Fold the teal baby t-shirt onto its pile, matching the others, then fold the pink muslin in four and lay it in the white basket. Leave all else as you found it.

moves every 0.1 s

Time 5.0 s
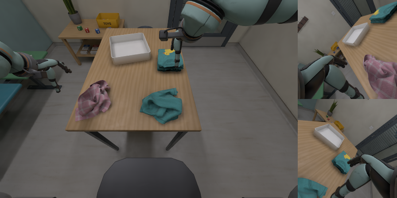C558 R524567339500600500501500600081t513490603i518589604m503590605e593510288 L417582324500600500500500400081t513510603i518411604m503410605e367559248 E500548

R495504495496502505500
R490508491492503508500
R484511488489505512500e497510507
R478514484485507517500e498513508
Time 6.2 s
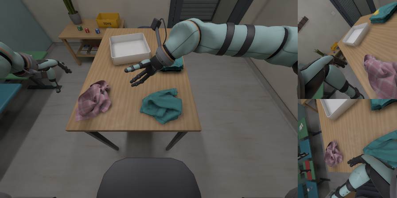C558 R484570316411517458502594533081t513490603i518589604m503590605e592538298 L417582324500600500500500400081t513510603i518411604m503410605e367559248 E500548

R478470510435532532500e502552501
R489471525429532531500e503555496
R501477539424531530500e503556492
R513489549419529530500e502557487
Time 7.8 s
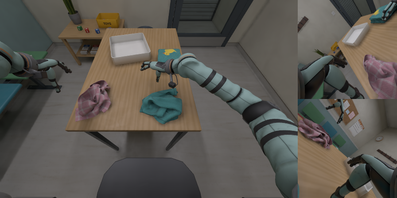C558 R502604351470593521417464542081t513490603i518589604m503590605e591585288 L417582324500600500500500400081t513510603i518411604m503410605e367559248 E500548

R510490480491480480500e497472518
R511486479493479483500e497474515
R512484480494480486500e497475512
R512483482495481488500e497478510
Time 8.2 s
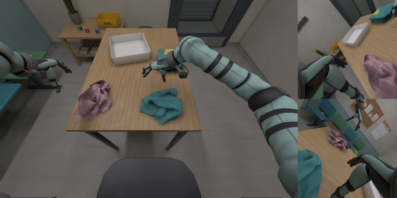C558 R507599342490599505402489517081t513490603i518589604m503590605e591574294 L417582324500600500500500400081t513510603i518411604m503410605e367559248 E500548

R511484484496482491500
R509485487497484493500
R508487490498488495500
R507490492499491496500
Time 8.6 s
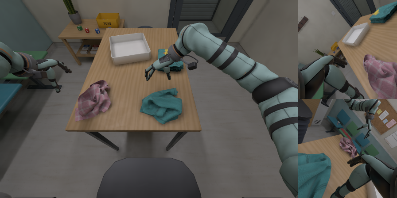C558 R511594337499600501400499496081t513490603i518589604m503590605e591567297 L417582324500600500500500400081t513510603i518411604m503410605e367559248 E500548

R504493495499494498500
R502496497
hold
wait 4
R501497498
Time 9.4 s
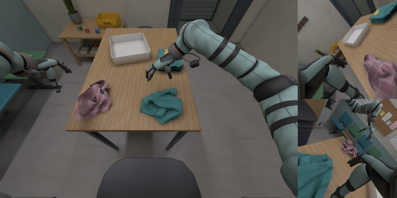C558 R511593336500600500400500492081t513490603i518589604m503590605e591565297 L417582324500600500500500400081t513510603i518411604m503410605e367559248 E500548

hold
hold
R501499499m500499500 L504499498m500501500
R501501499500499500500t500506501i500494501m500494500 L519502496500499500500t500494501i500506501m500506500
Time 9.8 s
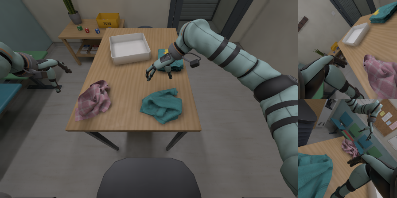C558 R511592336500600500400500492081t513490603i518589604m503590605e591565297 L417582324500600500500500400081t513510603i518411604m503411605e367559248 E500548

R500503499500498500500t500511501i500489501m500488500 L535504493t500489501i500511501m500512500
R500503499500498500500t500511501i500488501m500488500 L542505491500498500500t500489501i500512501m500512500e511505531
R500503498501498500500t500512500i500489500m500488500 L543506491500498500500t500488500i500511500m500512500e515509535
R500503498501498500500t500512500i500489500m500489500 L543506491500498500500t500489500i500511500m500511500e519509538
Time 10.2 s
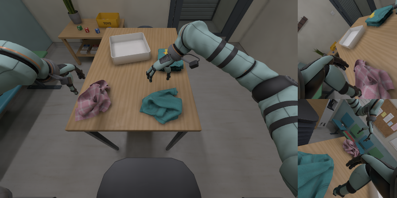C558 R511594336500600500401500489062t513502605i518576606m504576605e590566297 L434585321500600500503500400062t513498605i518424606m503424605e372559260 E500548

R499503498500498500500t500509500i500495500m500497500 L543505491i500505500m500503500
R499504498t500501500i500500499m500499500 L543505491500499499500t500499500i500500499m500501500
R500503499500499500500t500501500i500499500m500499500 L543506491500498499500t500499500i500501500m500501500
R500503499500498500500t501513498i500491499m500494499 L544506491500498500500t500487498i500509499m500506499
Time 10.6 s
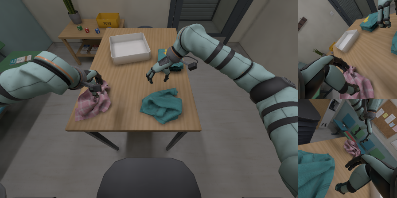C558 R510596335500600500401500487051t513508605i518571605m504572605e589567297 L452589317500600500505500400051t513492605i518429605m503428605e382561277 E500548

R499503499500498500500t500501500i500497500m500498500 L544506491t500499500i500503500m500502500e537502538
R499503498500498500500t500506500i500496500m500497500 L543505491500498500500t500493500i500505500m500503500e539501535
R499504498500498500500t499495500i500503500m500500501 L542506491t500505500i500497500m500500501
R499505498501497500500 L538511492t500503500
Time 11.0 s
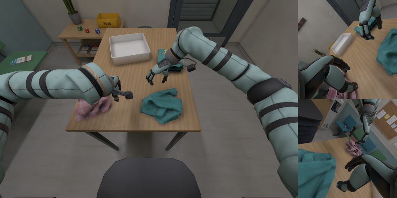C558 R510599335500600499401500484040t513514604i518566605m504568605e588568297 L471593314499600500508500400040t513486604i518435605m504432605e399560293 E500548

R499507498501497500500t500496500i500502500 L534515493i500497500
R499508498500496500500 L532516493
R499508498500496500500 L532517493500500499500e532504514
R499507498500496500500 L532517494
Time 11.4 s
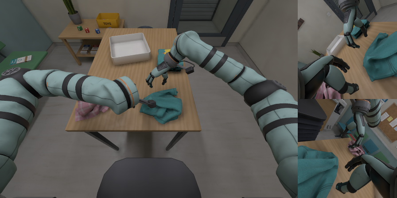C558 R509602335500600500402500479045t513510604i518568605m504568606e586571297 L484599312499600500508500400045t513489604i518432605m504432606e415561301 E500548

R499507498500497500500 L530516494
R499504498500498500500 L518509496
L506502497
R499498499
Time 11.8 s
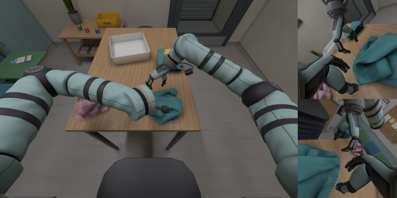C558 R509605334500600500403500475046t513510604i518568605m504568606e585572297 L494605310499600500508500400045t513489604i518432605m504432606e423563303 E500548

hold
L499498499
hold
L500497499
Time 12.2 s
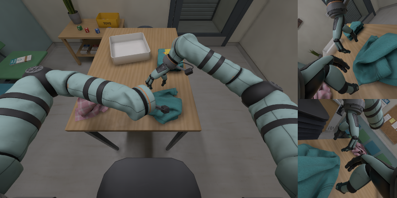C558 R509605335500600500403500475046t513510604i518568605m504568606e585572297 L494605310500600500508500400045t513489604i518432605m504432606e423563303 E500548

R499498499 L499497498
L499497498
hold
hold
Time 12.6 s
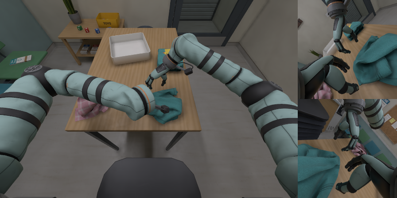C558 R509605335500600500403500475046t513510604i518568605m504568606e585571297 L493604310500600500508500400045t513489604i518432605m504432606e423562303 E500548

R500507498500498500500 L501507498
R500515497500497500500 L502515498
R500518497500496500500 L503517498
R500517497501496500500 L503517498
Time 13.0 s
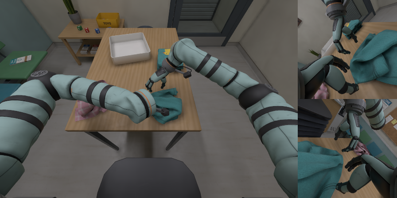C558 R509610334500600499404500471046t513510604i518568605m504568606e584575296 L494610309499600500508500400045t513489604i518432605m504432606e424567302 E500548

R500517497501497500500 L502517498e500522493
R499516497500497500500 L502517498e500521492
R499513498 L501513498
R500508499 L500508498
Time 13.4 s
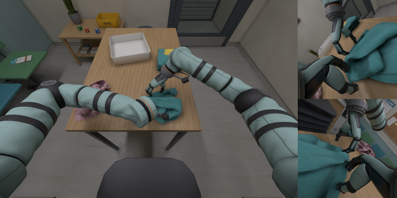C558 R509618334500600500406500467046t513510604i518568605m504568606e583579295 L495618309499600500508500400045t513489604i518432605m504432606e424575300 E500548

R500506499 L500506498
R500505499 L500506499
R500505499 L500506499
R500505499 L500505499
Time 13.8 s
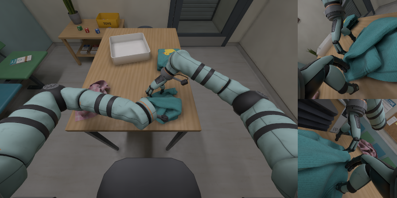C558 R509621334500600500406500467045t513510604i518568605m504568606e582580294 L495621309500600500508500400045t513489604i518432605m504432606e424577299 E500548

R500503499 L500503499
hold
Rm500500499 Lm500500499
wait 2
R501501498t500501500i500501501m500501500
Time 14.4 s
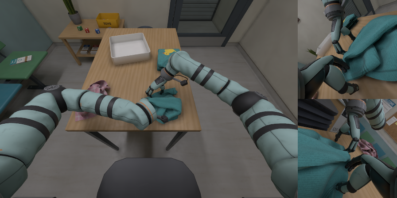C558 R509622334500600500406500467045t513510604i518568605m503568605e582581294 L495622310500600500508500400045t513489604i518432605m503432605e424578298 E500548

R501502497 L500500499
R501503496 L500501499
R502503496 Lm500499501
Rm500501501
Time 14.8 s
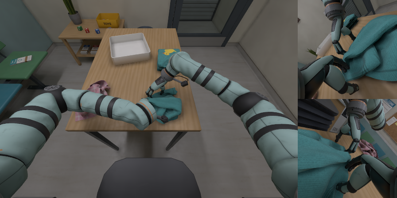C558 R509622333499600500406499467045t512511604i517568606m503568605e583581294 L495622310500600500508500400045t513490604i518432605m503432605e424578299 E500548

Ri501501500 L500501499
Rm500500501
Li500501501
Rt501503500i501498500m500497500 Lt500497500i500503500m500502500
Rt501505500i501495500m500495500 Lt500495500i500505500m500505500
Rm500495500 Lt500495500
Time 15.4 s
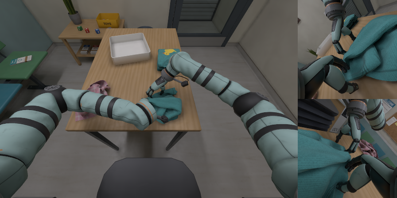C558 R509622333499600500406499467041t512513604i518567605m503566605e583581294 L495622310500600501508501400040t513487604i518434605m503434605e424578299 E500548

Rt500505500i500495500m500495500 Lt500495500i500505500m500504500
Rt500504500i500495500m500495500 Lt500496500i500505500m500504500
Rt500504500i500495500m500494500 Lt500496500i500505500m500504500
Rt500504500i500495500m500494500 Lt500496500i500505500m500504500
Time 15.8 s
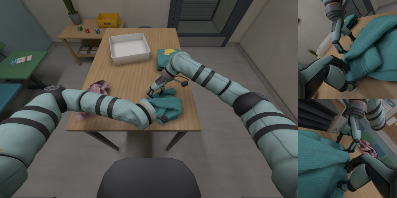C558 R509622333499600500406499467034t512516604i518564605m503561606e583581294 L495622310500600501508501400032t513482604i518438605m503438605e424578299 E500548

Rt500504500i500495500m500494500 Lt500496500i500505500m500504500
Rt500504500i500495500m500494500 Lt500496500i500505500m500504500
Rt500504500i500495500m500494500 Lt500496500i500505500m500504500
Rt500505500i500495500m500494499 Lt500496500i500505500m500504500
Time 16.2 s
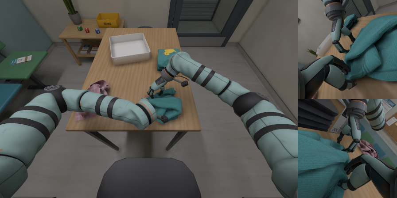C558 R509622333499600500406499467027t512519605i517559605m503556606e583581294 L495622310500600500508500400023t513478605i517442605m504442605e424578299 E500548

Ri500495500m500493499 Lt500496500i500505500m500504500
Rt500505500i500495500m500494499 Lt500496500i500505500m500504500
Rt500506500i500495500m500495500 Lt500496500i500505500m500504500
Ri500494500m500495500 Lt499496500i500505500m500504500
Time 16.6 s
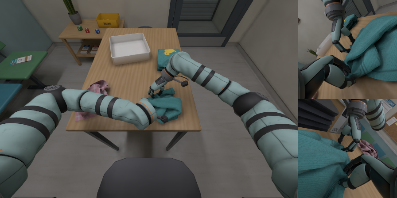C558 R509622333500600500406499467019t512522605i517556606m503551605e583581294 L495622310500600500508500400015t513474605i517446605m504446605e424578299 E500548

Rt501506500i500494500m500495500 Lt499496500i500506500m500504500
R501504500t501507500i500494500m500494500 Lt500496500i500506500m500505500
Rt500507499i500493499m500494499 Lt500495500i500506500m500505500
Rt500508499i500499499m500493499 Lt500495500i500507500m500505500
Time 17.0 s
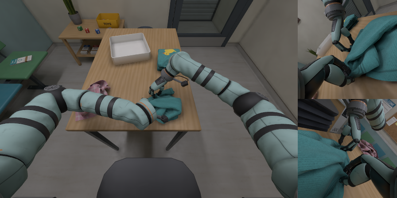C558 R509622333500600500406499467009t512527605i517550606m503546606e583581294 L495622310500600500508500400005t513469605i517452606m504450605e424578299 E500548

Rt500508499m500493499 Lt500495500i500507499m500505500
Rt501503499i500498500m500498499 Lt500495500i500502499m500505500
Rt502516494i500489497m501494496 Lt500494500m500506500
Rt504529486i499480492m501489493 Lt500492499m500504499
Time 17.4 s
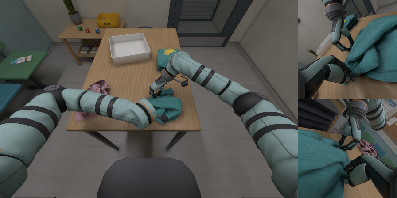C558 R509622333500600500406500467003t513531604i518547605m503544605e583581294 L495622310500600500508500400001t513467606i518453606m503454606e424578299 E500548

Rt505536480i498476488m501486492 Lt501489496i500508498m500504498
Rt505533481i498479489 Lt502474489i499519493m500509495
Rm503489494 Lt505463480i497527487m501514493
Lt505460477i497528485m501515493
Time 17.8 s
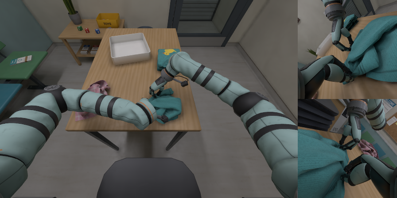C558 R509622333500600500406500467000t514532604i518546604m504543605e583581294 L496622310500600500508500400000t512466606i516455606m502456605e424578299 E500548

Lm502512494
Rt504533481i498479489m502488493
hold
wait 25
R501499499 L500498499
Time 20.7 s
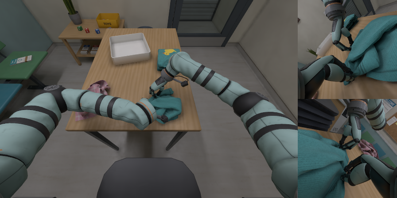C558 R509622333500600500406500467000t513533604i518545605m503542605e583581294 L495622310500600500508500400000t513466606i518455606m504458605e424578299 E500548

R501496499 L499494499500501500500
R501493500 L499492499500502500500
R501490499 L499490498500502500500
R501490498501501500500 L499489498
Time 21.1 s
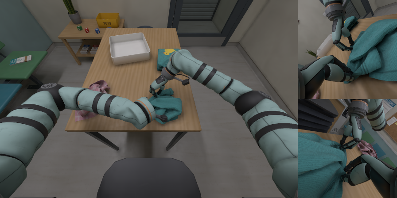C558 R509619332500600500406500467000t513533604i518545605m503542605e584580294 L495619309500600500506500400000t513466606i519455606m504458605e423576299 E500548

R502489498500502500500 L499488499500502500500
R504483498500504500500 L497482500500509500500
R506476499500505500500 L494476500500515500500
R507473498500506500500 L493473500500517500500
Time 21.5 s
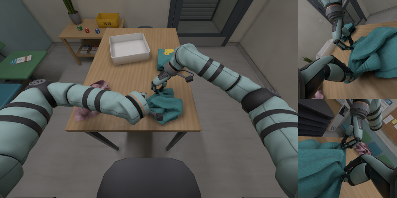C558 R512611332500600500404500473000t513533604i518545605m503542605e587576294 L493611310500600500490500400000t513466606i519455606m504459605e418572299 E500548

R507472498500507500500m502487493 L493472501500517500500
R508472498500507500500 L493472501500517500500
R508475498499506500500i498479489 L493475501500516500500
R505484499500504500500 L496484500500510500500t505460477
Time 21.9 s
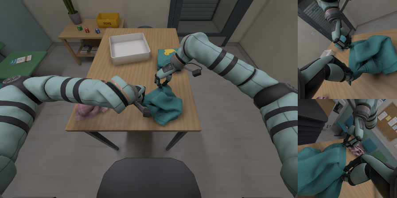C558 R514601332500600500402500482000t513533604i518545605m502542605e593570294 L491601311500600500468500405000t513466606i519455606m504459604e410566298 E500548

Rt505533481i498478488 L498494499
hold
hold
hold
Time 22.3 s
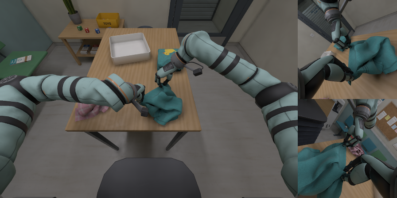C558 R515600332500600500401500483000t513534604i518545605m502542605e593569294 L490599311500600500465500406000t513466606i519455606m504459604e408566297 E500548

hold
hold
hold
hold
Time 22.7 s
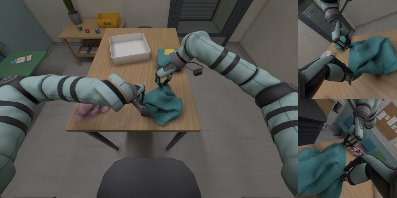C558 R515600332500600500401500483000t513534604i518545605m502542605e593569294 L490599311500600500465500406000t513466606i519455606m504459604e408566297 E500548

hold
hold
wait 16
R500497499 L500497499500501500500
R502487497500502500500 L498488500500508500500
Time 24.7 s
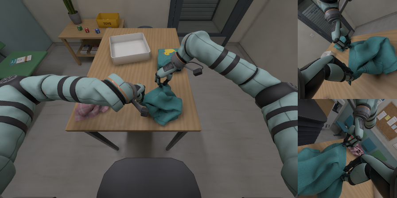C558 R515599332500600500401500483000t513534604i518545605m502542605e593569294 L490599311500600500465500406000t513466606i519455606m504459604e408566297 E500548

R503477494500504500500 L495478502500515500500
R503472493500505500500 L494473503499518500500e485492493
R503472493500505500500 L494471503499518500500e487492494
R503472494500504500500 L495471503500518500500
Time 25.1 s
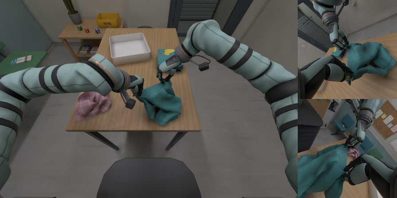C558 R516589329500600500400500490000t513534604i518545605m502542605e597563294 L488588312500600500443500418000t513466606i519455606m504459604e402562295 E500548

R504471494500504500500 L495472504500518500500
R504471494500505500500 L495472504500518500500
R504471494499505500500 L494472504500518500500
R504471494499504499500 L494472503500518501500
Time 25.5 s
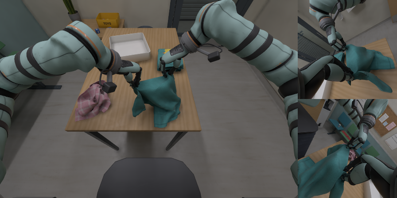C558 R517577327499600500400499497000t513534604i518545605m502542605e600555293 L486576314500600500422500437000t513465606i519455606m504459604e398557293 E500548

R503471494500504499500 L495471503500518501500
R502470493500504500500 L497470502500517500500
R503469493500504500500 L498470500500516500500e505492504
R502469493500504500500 L499469499500516500500
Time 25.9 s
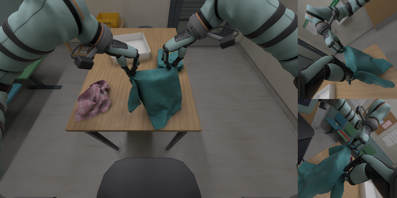C558 R518564324500600500400500503000t513534604i518545605m502542605e601546293 L485564316500600501409500459000t514465606i519454607m504459604e399552294 E500548

R502468493500504500500e499484500 L499468500499516500500
R502468493500504500500 L499469500499515501500
R502468493500504500500 L499469500500515501500
R502468493500504500500 L499469500500515501500
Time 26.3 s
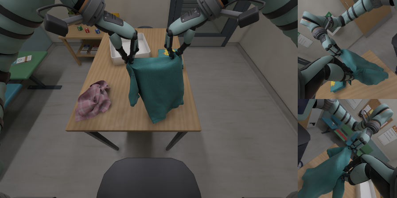C558 R519551321500600500400500509000t513534604i518545605m502542605e601538292 L485551316500600500402500481000t514464606i519453607m504460604e402545297 E500548

R501468492500504500500 L499469500500515501500
R501468492500504499500 L498469499500515501500
R502468493500504499500 L498469500500515501500
R502468493500504500500 L499469500500515501500e517482506
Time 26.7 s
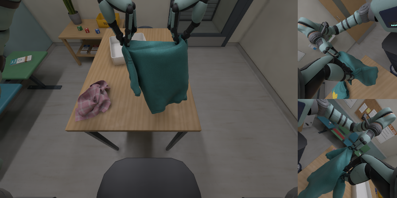C558 R519538319500600500401500515000t513534604i518545605m502542605e601528291 L484537317500600500400500504000t515464605i519453607m504461603e407536299 E500548

R502470493500503500500 L499472500500515500500e517485506
R501481495500502500500 L499482500500509500500
L499493499500503501500
R501497499 L499499499
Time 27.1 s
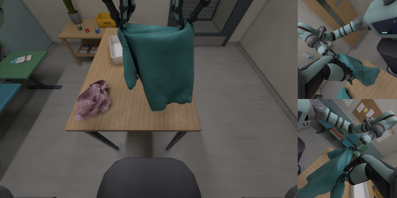C558 R519530316500600500402500518000t513534604i518546605m502542605e600523290 L484529317501600500402501518000t515464605i519453607m504461603e411531300 E500548

hold
hold
hold
hold
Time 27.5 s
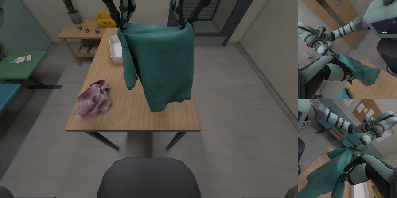C558 R519529316500600500402500518000t513534604i518546605m502542605e600523290 L485529317501600500402501518000t515464605i519452607m504461603e411531300 E500548

hold
R500499500
hold
hold
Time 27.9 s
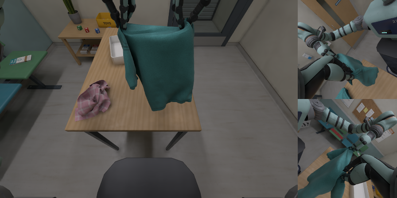C558 R519530316500600500402500518000t513534604i518546605m502542605e600523290 L485529317501600500402501518000t515464605i519453607m504461603e411531300 E500548

hold
hold
hold
hold
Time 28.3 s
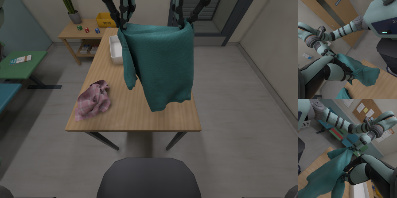C558 R519529316500600500402500518000t513534604i518546605m502542605e600523290 L484529317501600500402501518000t515464605i519453607m504461603e411531300 E500548

hold
hold
hold
hold
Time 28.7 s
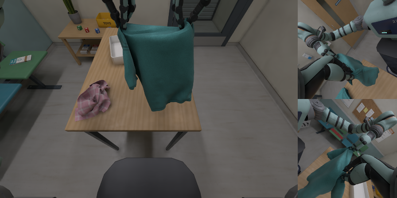C558 R519530316500600500402500518000t513534604i518546605m502542605e600523290 L484529317501600500402501518000t515464605i519453607m504461603e411531300 E500548

hold
hold
R500506492504502500500 L499502492504499501500
R498512485508504500500 L498504484509499501500
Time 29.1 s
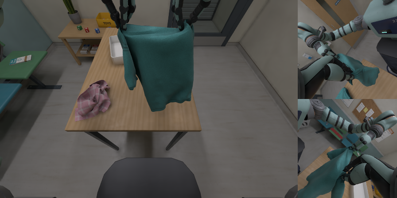C558 R519531315500600502402499519000t513534604i518546605m502542605e601523289 L485529315501600503402500518000t515464605i519453607m504461603e411531299 E500548

R498514481509504501500 L498504481511500501500
R497515481509504501500 L498504481512500501500
R497515482509505500500 L499504482512500501500
R497515482509505500500 L499505483511500501500
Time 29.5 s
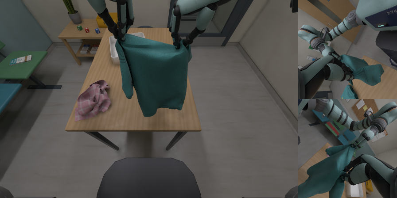C558 R518537309499599514403495525000t513534604i518546605m502542605e606525286 L484531309500598519402497518000t515464605i519453607m504462603e406533298 E500548

R497516482509504501500 L499505482511500500500
R497516482509504501500 L498505482511500500500
R497515482509504500500 L498504481511500501500
R498514483508504500500 L499504482510499501500e498502499
